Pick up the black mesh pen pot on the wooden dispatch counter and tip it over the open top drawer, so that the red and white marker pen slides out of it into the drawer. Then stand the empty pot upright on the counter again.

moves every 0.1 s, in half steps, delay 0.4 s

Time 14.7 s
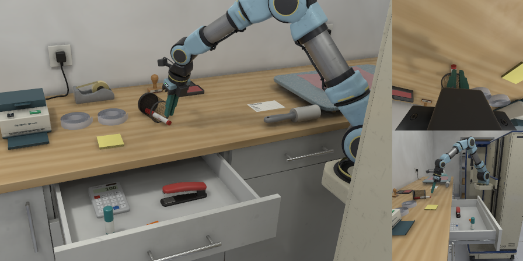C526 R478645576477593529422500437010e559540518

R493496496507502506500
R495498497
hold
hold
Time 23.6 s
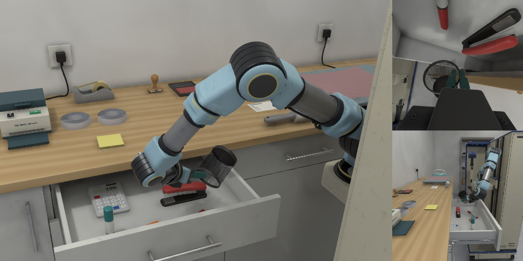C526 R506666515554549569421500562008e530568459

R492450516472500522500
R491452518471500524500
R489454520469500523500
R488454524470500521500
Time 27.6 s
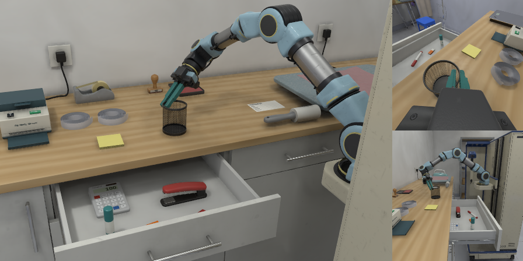C526 R475638573450558436421500562008e559562551

hold
hold
hold
hold
R502494501
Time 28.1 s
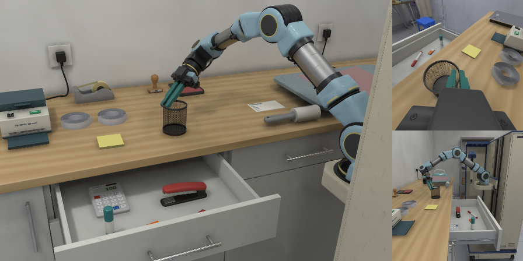C526 R475638573449557436421500562008e559562551

R507476506
R513454514500500500540
R522432526500500500540
R530418535501498498540
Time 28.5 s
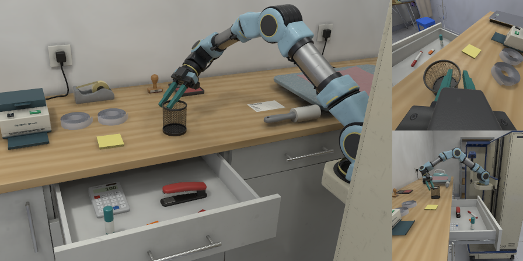C526 R475639573449557436421500562025e559562552

R533420540500498500540
R528436534500500500534
R522456526500500500500
R516470517
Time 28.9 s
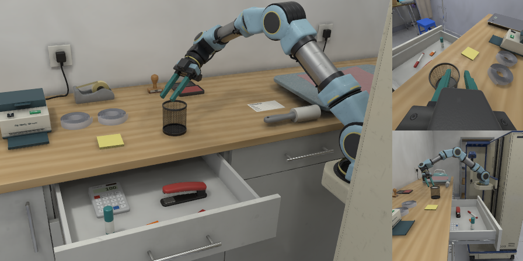C526 R478630576449557436422500562037e562560551

R508484508
hold
hold
hold
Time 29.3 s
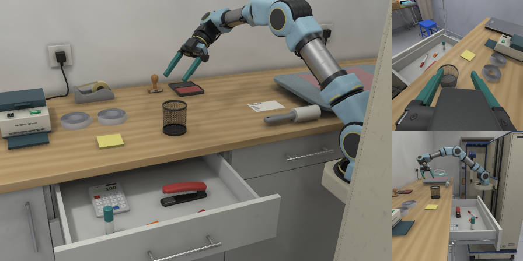C526 R484616584450558436421500562073e566558553

hold
hold
hold
hold
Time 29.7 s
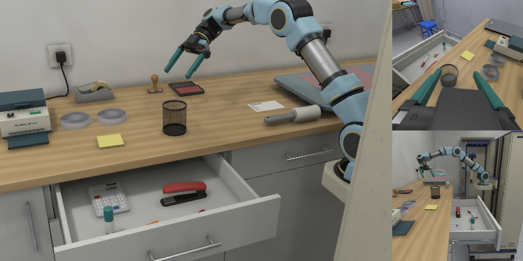C526 R484614585450557436421500562080e567558553

hold
hold
hold
hold
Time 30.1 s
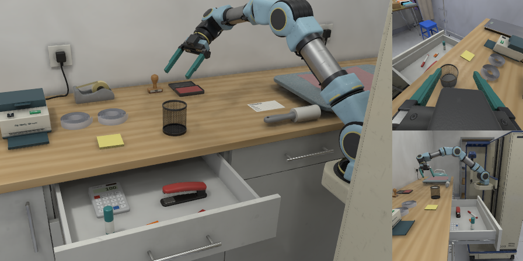C526 R484614585450557435421500562080e567558553

hold
hold
hold
hold
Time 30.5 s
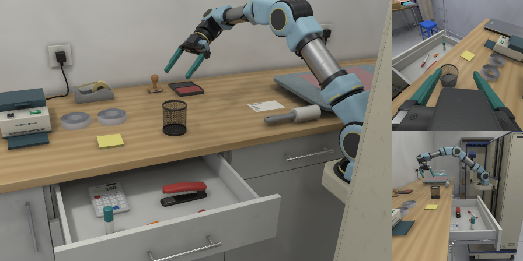C526 R484614585450557435421500562080e567558553

done
